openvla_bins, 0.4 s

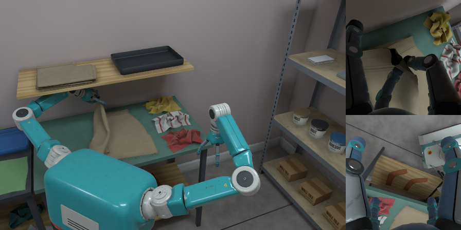R 186 168 1289, -1 83 55, -100 0 -2, 126, tips 0 -73 123, 72 0 123, 0 72 123, -72 0 123. L -463 -102 1806, 55 22 81, 44 -89 -6, 0, tips 0 8 121, 75 0 122, 0 -5 119, -75 0 122. Base. Camera 1858, 0 -83 -55

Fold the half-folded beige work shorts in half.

128 128 128 128 128 128 255 128 128 128 128 128 128 128 128 128 128 128 128 124 128 126 129 125 123 0 128 128 128 128 128 128 128 128 128 128 128 128 128 128 128
